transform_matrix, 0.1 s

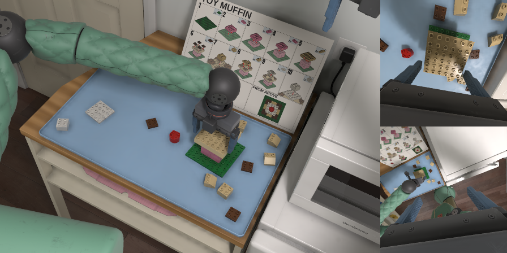R 519 -429 581, 0 0 -100, -48 -88 0, 110. L 612 -207 102, 0 0 -100, -43 -90 0, 102. Camera -105 -216 1079, 60 6 -79, 17 -98 5
right matrix: 0.880 -0.475 -0.001 0.519 -0.475 -0.880 0.003 -0.429 -0.002 -0.002 -1.000 0.581; gripper: 0.110
left matrix: 0.903 -0.429 -0.003 0.612 -0.429 -0.903 0.001 -0.207 -0.003 0.001 -1.000 0.102; gripper: 0.102

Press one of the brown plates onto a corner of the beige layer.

left matrix: 0.903 -0.429 0.000 0.617 -0.429 -0.903 0.001 -0.208 0.000 -0.001 -1.000 0.131; gripper: 0.062
